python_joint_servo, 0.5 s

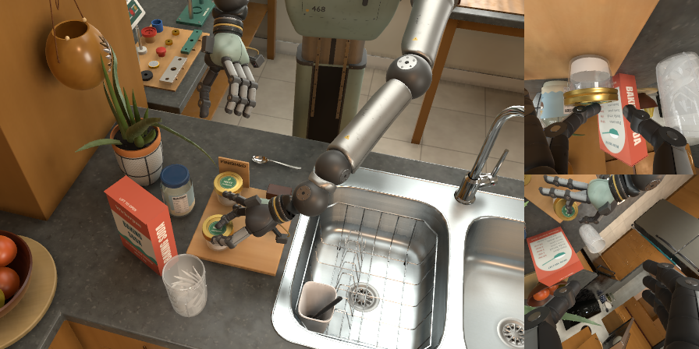R joints 136 51 -110 124 -71 -16 111, 609 -229 375, 77 2 -64, 40 76 50, 84, tips 0 -52 145, 23 50 147, 0 50 147, -23 50 147. L joints 79 -8 -107 33 -18 38 -29, 703 -231 89, 9 -84 -53, 98 0 17, 29, tips 0 24 145, 23 -102 129, 0 -22 146, -23 -103 129. Torso joints 806. Base. Camera 1390 -50 1062, -67 -8 -74, -13 99 0
right.servo_j([2.370, 0.891, -1.924, 2.163, -1.231, -0.271, 1.932])
right.gripper.move(0.084)
right.move_thumb(0.000, -0.052, 0.145)
right.move_index(0.023, 0.050, 0.147)
right.move_middle(0.000, 0.050, 0.147)
right.move_ring(-0.023, 0.050, 0.147)
left.servo_j([1.383, -0.132, -1.867, 0.574, -0.308, 0.657, -0.512])
left.gripper.move(0.029)
left.move_thumb(0.000, 0.024, 0.145)
left.move_index(0.023, -0.102, 0.129)
left.move_middle(0.000, -0.022, 0.146)
left.move_ring(-0.023, -0.103, 0.129)
torso.move(0.806)
base.move(0.000, 0.000, 0.000)

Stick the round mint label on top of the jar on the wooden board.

right.servo_j([2.368, 0.891, -1.924, 2.161, -1.230, -0.271, 1.931])
right.gripper.move(0.085)
right.move_middle(0.000, 0.051, 0.147)
left.servo_j([1.392, -0.125, -1.865, 0.582, -0.314, 0.657, -0.510])
left.gripper.move(0.035)
left.move_thumb(0.000, 0.028, 0.145)
left.move_middle(0.000, -0.027, 0.147)
left.move_ring(-0.023, -0.102, 0.129)
